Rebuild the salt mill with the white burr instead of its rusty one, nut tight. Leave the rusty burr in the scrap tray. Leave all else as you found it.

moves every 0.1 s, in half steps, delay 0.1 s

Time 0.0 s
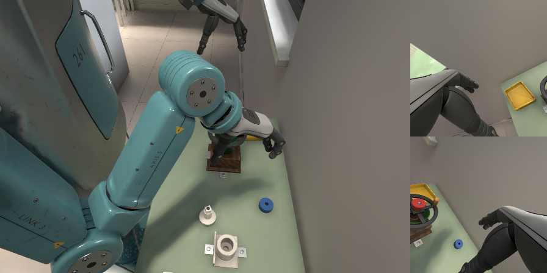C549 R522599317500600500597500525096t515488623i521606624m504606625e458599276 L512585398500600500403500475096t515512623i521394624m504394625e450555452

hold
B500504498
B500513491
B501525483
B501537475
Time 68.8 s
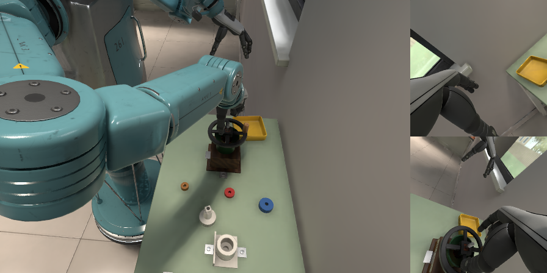C549 R518614355500600501553500585038t515511625i515585626m506544574e470545276 L522607433500600500400500506096t515512623i521394624m504394625e478595495

R500516500i500496500
R500516500t500498500
R500518500t501503499i501493499m500500499
R500518500t500501500i500498500m499500500
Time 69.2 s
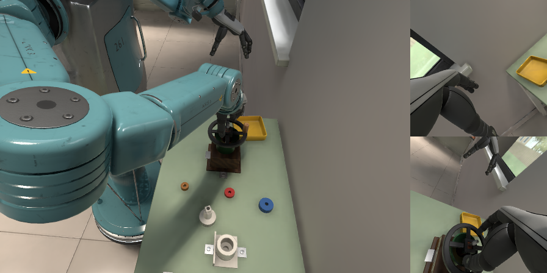C549 R518617355500600501553500585032t515514624i515579626m506544574e470547276 L522607433500600500400500506096t515512623i521394624m504394625e478595495

R500518500t500507500i500494500
R500518500t500511500i500490500m500500501
R500512500t500511500i500488500
Rt500510500i500495500
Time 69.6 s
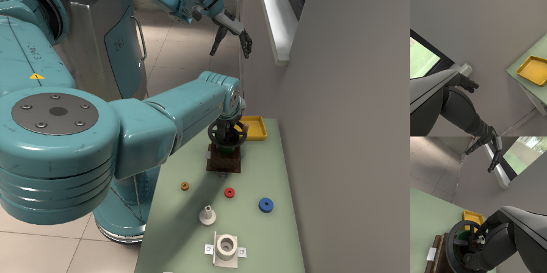C549 R518621355500600501553500585020t515522624i515571626m506544574e471548277 L522607433500600500400500506096t515512623i521394624m504394625e478595495

Rt500499500i500501500
R499502498t500506498i501491497m500500499
Rt501514496i502482495m500500497
Rt502521494i503476493
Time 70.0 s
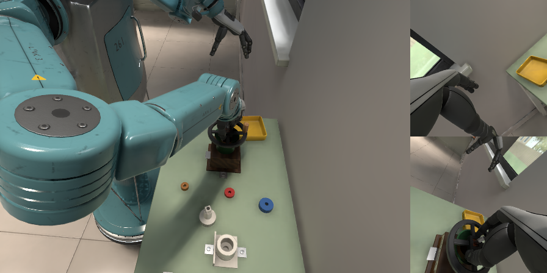C549 R518621355500600501553499585015t515525624i515568625m506544574e471548277 L522607433500600500400500506096t515512623i521394624m504394625e478595495

R500500500i503478493m500500497
R500494500i503478493m500500497
R500482500t501521494i503478493m500500497
R500464500m500500497
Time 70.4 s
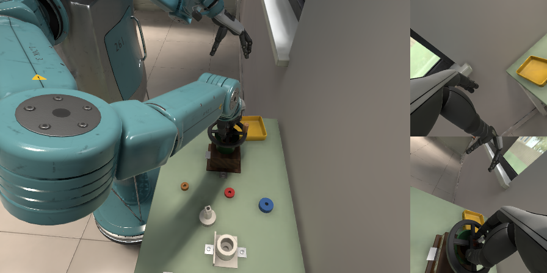C549 R518620356499600501553500585014t516526624i515567625m506544570e470548277 L522607433500600500400500506096t515512623i521394624m504394625e478595495

R499444498m500500497
R500432500
R499428503t502522493i504477492m500500497
R487438514
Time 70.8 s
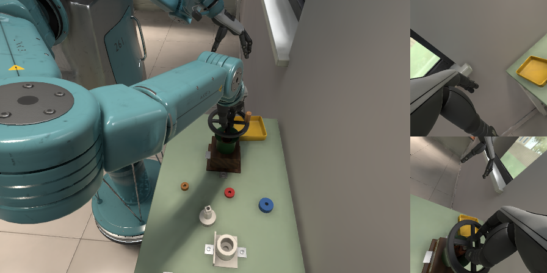C549 R518607355500600501553500585014t515526624i515566625m507544567e468543275 L522607433500600500400500506096t515512623i521394624m504394625e478595495

R464458534m500500497e503474505
R445480554 Le500500500
R432494568
R428514572m500501499
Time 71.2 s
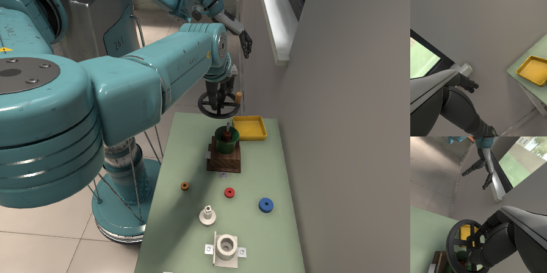C549 R507602366500600500553500585014t515526624i516566625m507544564e471540277 L522608433500600500400500506096t515512623i521394624m504394625e478595495

R431532569
R439554559
R455570546e540554539
R467580532500500500500e529560532
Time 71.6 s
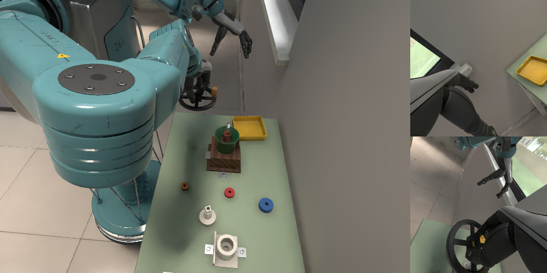C549 R495612378500600500553500585015t515526624i516566625m507545563e481548286 L522607433500600500400500506096t515512623i521394624m504394625e478595495

R476582523
R484584516
R490584510
R492584507
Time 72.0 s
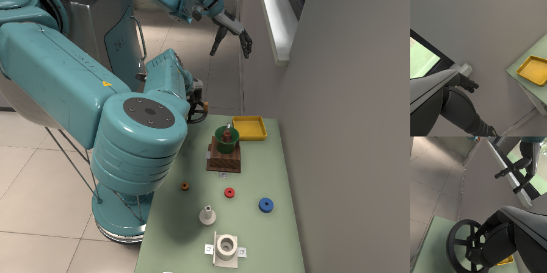C549 R491632382500600500553500585015t515526624i516566625m507545563e483563290 L522607433500600500400500506096t515512623i521394624m504394625e478595495

R495584503e491556512
R497576502e491546512
R498562501e491538509
R500544500
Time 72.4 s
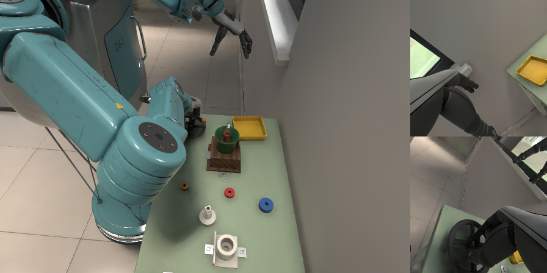C549 R490646383500600500553500585015t515526624i516566625m507545563e481573293 L522607433500600500400500506096t515512623i521394624m504394625e478595495

R500528500
R500514500
hold
hold
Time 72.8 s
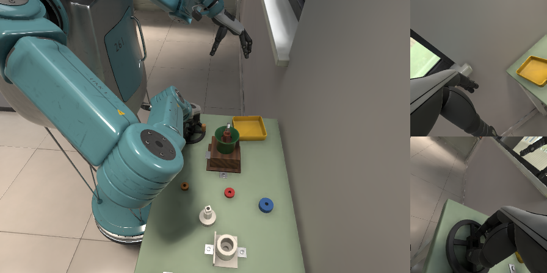C549 R490650383500600501553499585015t515526624i516566625m507545563e480576293 L522607433500600500400500506096t515512623i521394624m504394625e478595495

hold
Rt501512497i501489497
Rt500501500i500500501
Rt500499500i500501500
Rt500499500i500502500
R500506500t500499500i500503500
Rt500498500i500503500
Rt500496500i500507500m500499504
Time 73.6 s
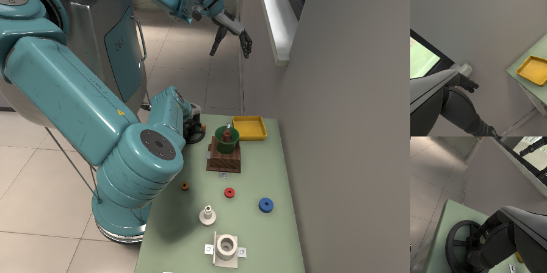C549 R490650383500600501553499585019t515523624i516568625m507545563e480576293 L522607433500600500400500506096t515512623i521394624m504394625e478595495

Rt500495500i499508500m500498507
Ri499508500m500498508
Rt501495500i499506500m500500506
R501498497t501492500i499508500m500501504
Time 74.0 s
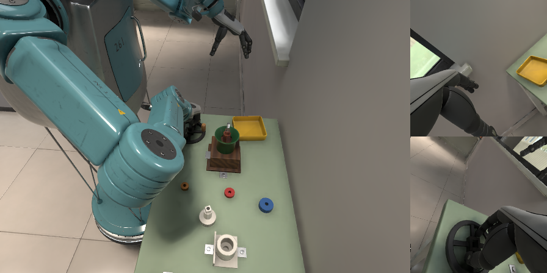C549 R490650383500600501553499585023t515520624i515574625m507543570e480576293 L522607433500600500400500506096t515512623i521394624m504394625e478595495

R501486497t501492500i500507500m500501503
R499464498t500496500i500504500
R500438500t499501500i500498500
R502422499e513448490
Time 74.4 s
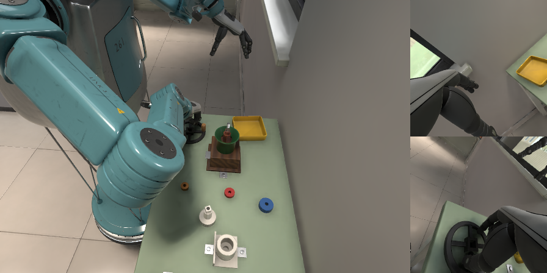C549 R490645383500600500553500585034t516513624i515581625m507544574e481572292 L522607433500600500400500506096t515512623i521394624m504394625e478595495

R503414496i500497500e515436489
R506412494500498500500i500498500
R510414490500496500500t500501500
R516414484500496500500
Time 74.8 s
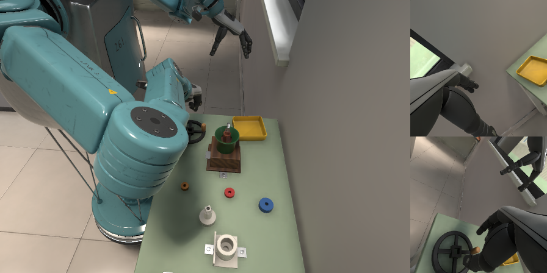C549 R491627382500600501552499585030t515515624i515578625m506544574e483558289 L522607433500600500400500506096t515512623i521394624m504394625e478595495

R522416478498494501500
R533424465498490501500t500494500i500506500
R551436451498484501500t500488500i500512500
R564456439501482502500t500483500i500517500
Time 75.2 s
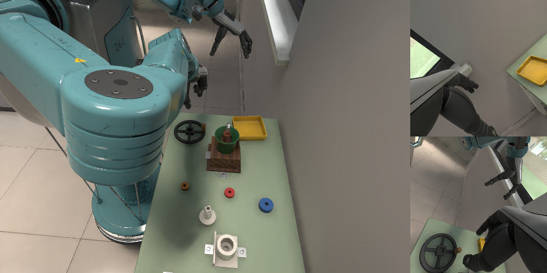C549 R497610376500600500547500588033t515514624i515580625m506544574e478542283 L522607433500600500400500506096t515512623i521394624m504394625e478595495

R573478430501480502500t500482500i500518500
R573496430500480500500t500484499i500516499
R567506435500480500500
R550512449500484500500e495514496
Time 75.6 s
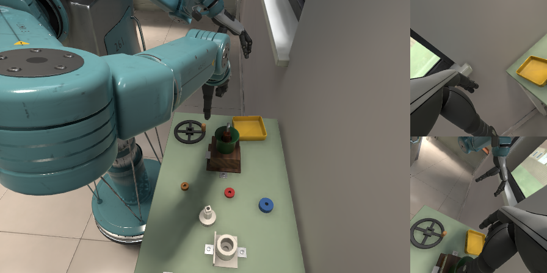C549 R512606361500600500534500594065t515493624i515602625m506544574e471540277 L522607433500600500400500506096t515512623i521394624m504394625e478595495

R529520470500490500500e499510498
R513518486
R504510495
hold
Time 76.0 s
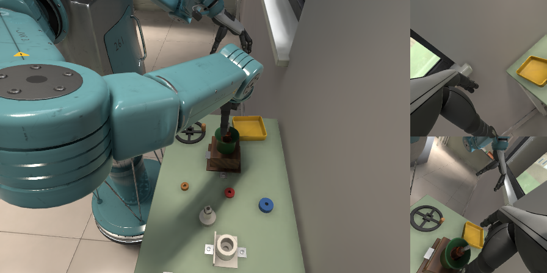C549 R518609355500600501528499596069t515490623i515604624m506544574e471542277 L522607433500600500400500506096t515512623i521394624m504394625e477595495

R500500500500498500500
hold
hold
hold
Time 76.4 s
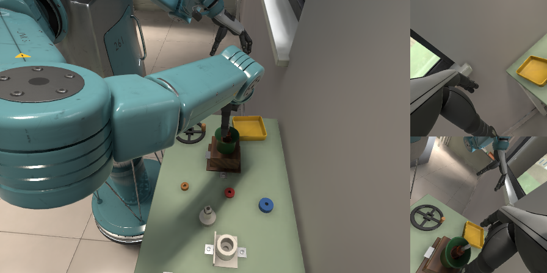C549 R518609355500600501527499596069t515490623i515604624m506544574e471542277 L522607433500600500400500506096t515512623i521394624m504394625e477595495

Ri501500500m500500501
Rt501499500i503500500m499501512
Ri506501500m498513534
Rt500498500i507502500m499544548
Ri506502500m501558538
Rt500499500m502549518
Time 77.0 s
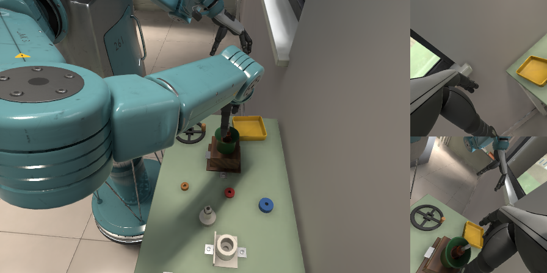C549 R518609355500600501527499596083t515488623i521606624m504566617e471542277 L522607433500600500400500506096t515512623i521394624m504394625e477595495

Rm502528502
hold
hold
R501512502t500505501i500495501m500494500
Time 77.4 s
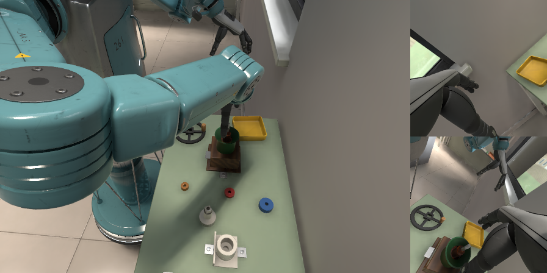C549 R518609355500600501527499596096t515488623i524606624m507606625e471542277 L522607433500600500400500506096t515512623i521394624m504394625e477595495

R501526502t500510501i500489501m500489500
R501542502t500507502i500496501m500495500
R500550500t500503500i500499500m500499500
R498554501t500501500i500499500m500499500
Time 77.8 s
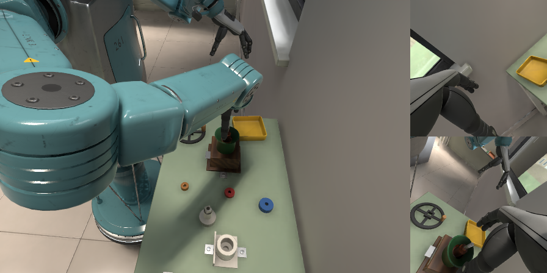C549 R518615356500600501528499596088t515495625i524599626m507598625e472546278 L522607433500600500400500506096t515512623i521394624m504394625e477595495

R500554500t500508501i500494501m500495501
R500550500t500501500i500499500m500498500e512516509
R500544500t500504500i500496500m500495500
R500534500t500507499i500491499m500491499
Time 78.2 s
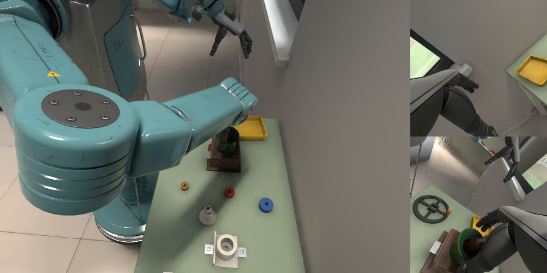C549 R518626356500600501527499596082t515499625i524596626m507596626e475550280 L522607433500600500400500506096t515512623i521394624m504394625e478595495

R500522500t500509500i500490500m500488500
R500510500t500510500i500490500m500488500
R500504500t500510500i500488500m500488500
Rt500509500i500489500m500490500
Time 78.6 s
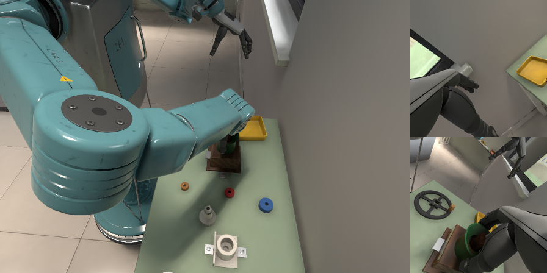C549 R518630356500600501527499596060t515509625i524585626m507583625e475551280 L522607433500600500400500506096t515512623i521394624m504394625e478595495

Rt500509500i500496500m500495500
Rt500500499i500499500m500499500
Rt500507499i500496499m500496499
R500498500t501514498i499491499m500492498
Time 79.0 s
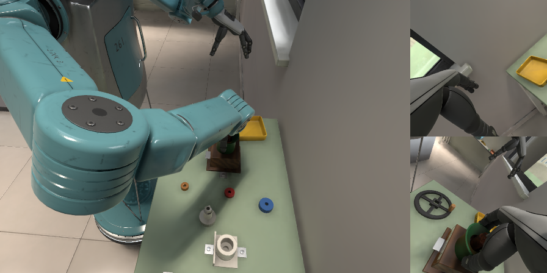C549 R518630356500600501528499596050t515513624i524579626m507578626e475551280 L522607433500600500400500506096t515512623i521394624m504394625e478595495

R500486500t501517498i499491499m500491498
R500470500t501518497i499489498m499489497
R500450500
R500434500
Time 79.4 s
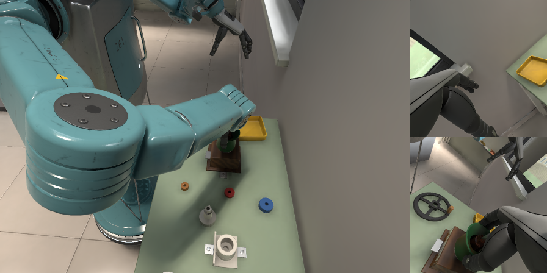C549 R518625356500600501527499596047t515515624i524577625m506577625e474549279 L522607433500600500400500506096t515512623i521394624m504394625e478595495

R500424500i499490499
R500424500e489462492
R500424500
R499428498
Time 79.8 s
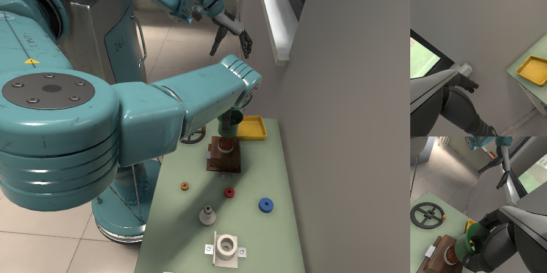C549 R518609356500600501528499596047t515515624i524577625m506576625e471542277 L522607433500600500400500506096t515512623i521394624m504394625e478595495

R492438486
R481450470
R465468446
R455482427
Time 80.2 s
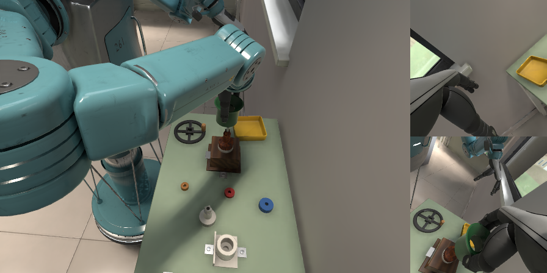C549 R514598349500600501528499596047t515515624i524577625m506576625e463539272 L522607433500600500400500506096t515512623i521394624m504394625e478595495

R444494412
R441500407
R438504406
R440510405498500501500
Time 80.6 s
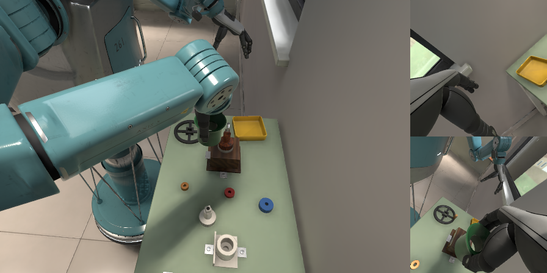C549 R502597330500600501528499596047t515515624i524577625m506576625e441545263 L522607433500600500400500506096t515512623i521394624m504394625e478595495

R441522407
R442534409
R447548417
R455560427e433520508
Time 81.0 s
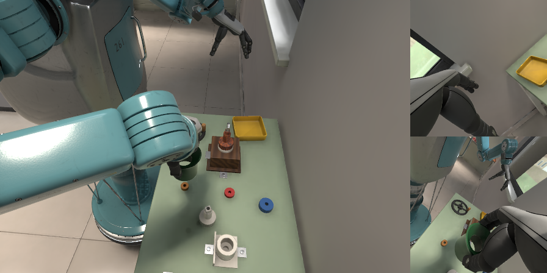C549 R490604311500600501528499596047t515515624i524577625m506576625e420549262 L522607433500600500400500506096t515512623i521394624m504394625e478595495

R463570443e457518508
R472576454
R479582466
R484586475
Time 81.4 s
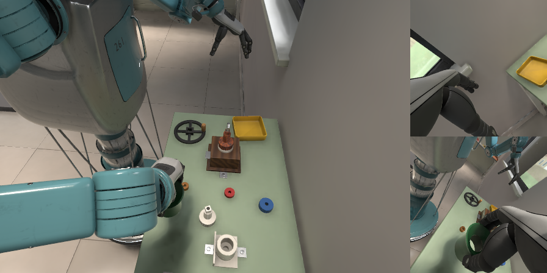C549 R483621301500600501528499596047t515515624i524577625m506576625e414552263 L522607433500600500400500506096t515512623i521394624m504394625e478595495

R490588483
R494586490
R497574495
R499558498
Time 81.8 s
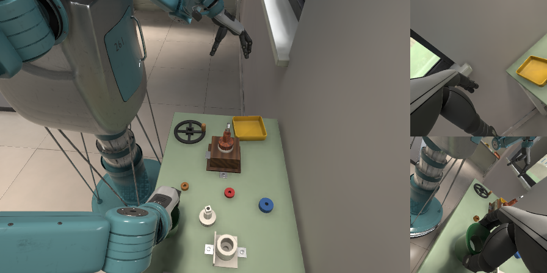C549 R481639298500600501528500596047t515515624i524577625m506576625e420551262 L522607433500600500400500506096t515512623i521394624m504394625e478595495

R500540500
R498524501
R500510500
R500502500
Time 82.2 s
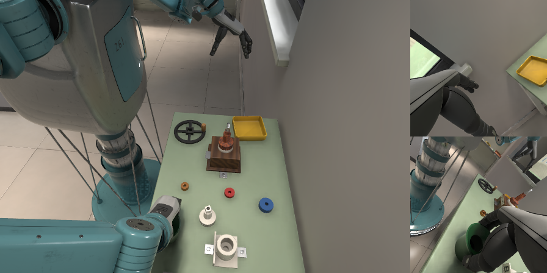C549 R481645298500600500528500596047t515515624i524577625m506576625e425552262 L522607433500600500400500506096t515512623i521394624m504394625e478595495

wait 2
R500502500t500509499i499495499m501495499
Rt500500501i500499500m500499500
Rt500499500i500501500m500501500
Rt500499500i500502500m499502500
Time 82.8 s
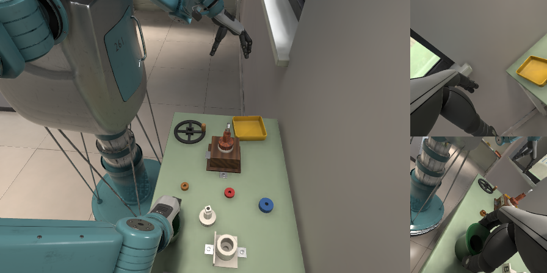C549 R481645298500600500528500596050t515512624i524577625m506577625e425552262 L522607433500600500400500506096t515512623i521394624m504394625e478595495

Rt500499500i500503500m500502500
Rt500498500i500503500m500503500
Rt500492500i500509500m500509500
Rt500487500i500514500m500514500
Ri500514500m501514500
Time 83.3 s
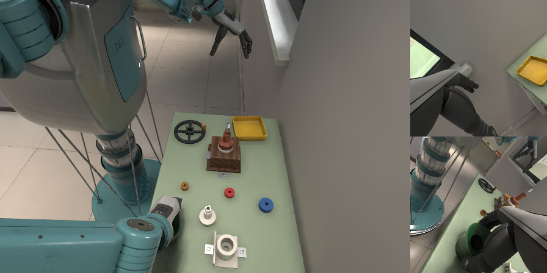C549 R481645298500600500528500596061t515508624i524584625m506584625e425552262 L522607433500600500400500506096t515512623i521394624m504394625e478595495

hold
Ri500503500
hold
R500492500
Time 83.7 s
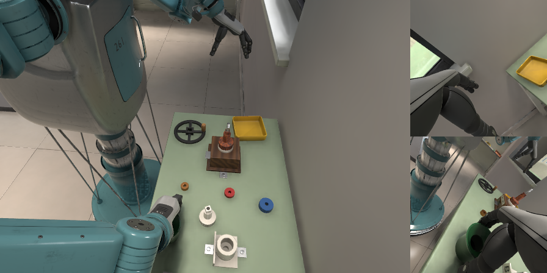C549 R481645298500600500528500596082t515498624i524595625m507595625e425552262 L522607433500600500400500506096t515512623i521394624m504394625e478595495

R500480500
R501458502
R501434502
R502416503
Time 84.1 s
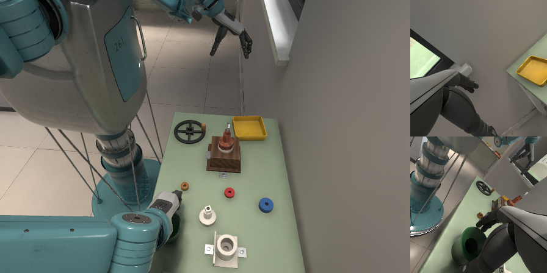C549 R482636298500600500528500596082t515498624i524595626m507595625e419551262 L522607433500600500400500506096t515512623i521394624m504394625e478595495

R505410509
R511412516
R517416527
R527420540t500507500i500495500m500494500
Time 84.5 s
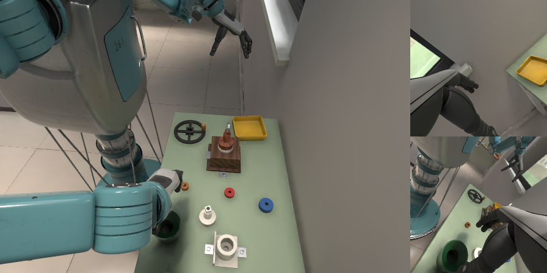C549 R484617302500600500528500596082t515498624i524595626m507595625e414551263 L522607433500600500400500506096t515512623i521394624m504394625e478595495

R536428556t500513500i500489500m500489500
R544440571t500513500i500489500m500488500
R553456583t500513500i500489500m500488500
R558472591t500512500i500489500m500488500
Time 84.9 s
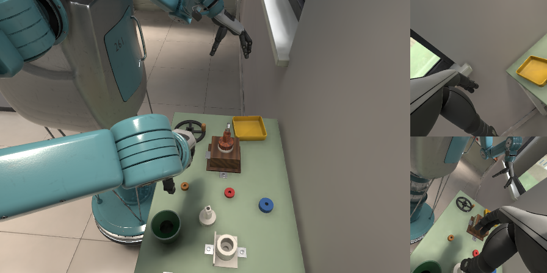C549 R493604316500600500528500596057t515511624i524583626m507583625e426548262 L522607433500600500400500506096t515512623i521394624m504394625e478595495

R561484597t500510500i500488500m500488500
R561494597t500499500i500499500m500499500
R563498596t500504499i499497499m500498499
R560502595t500499500i500497500m500498500e607482536
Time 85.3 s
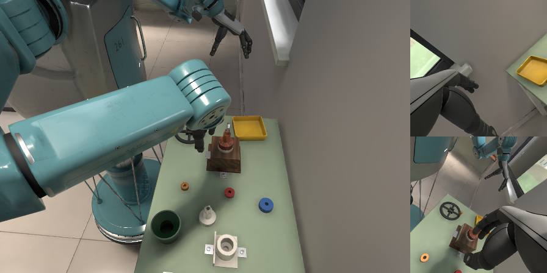C549 R506602336499600500527500596043t515518624i524576625m507575625e449545266 L522607433500600500400500506096t515512623i521394624m504394625e478595495

R558504591t500503500i500495500m500495500e600482543
R553510578t500503500i500496500e588490547
R541520564t500504500
R527538540t500505500i500497500m500498500
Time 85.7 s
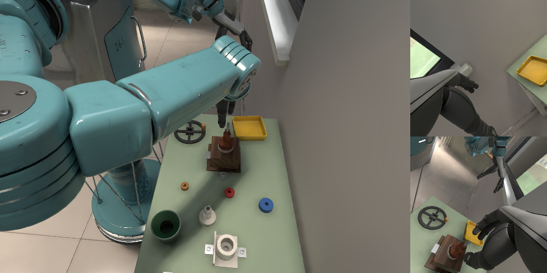C549 R516605354499600500527500596034t515521624i524571625m507571625e468543275 L522607433500600500400500506096t515512623i521394624m504394625e478596495

R511556516t500500501i500499500m500500501
R502568503t500502500i500499500m500498500
R499570498t500500501i500501500m500501500
R500566500t500501500e509522509
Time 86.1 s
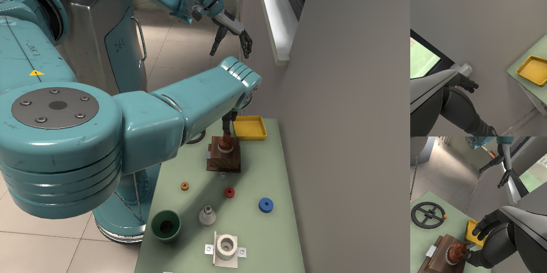C549 R518618356499600500528500596031t515523624i524569625m507569625e472549278 L522607433500600500400500506096t515512623i521394624m504394625e478596495

R500560500m500501500
R502548499t500506500i500494500m500493500
R499534498t500511500i500488500m500488500
R500518500t500512500i500488500m500488500
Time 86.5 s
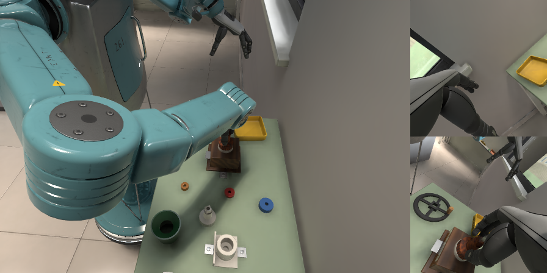C549 R518628356500600500528500596022t515528625i524565626m507565626e474553279 L522607433500600500400500506096t515512623i521394624m504394625e478595495

R500506500t500505499i500498499m500498499
Rt501510497i499498499m499497498
Rt501516494i499496498m499494497
Rt501517494i499494498m499493497
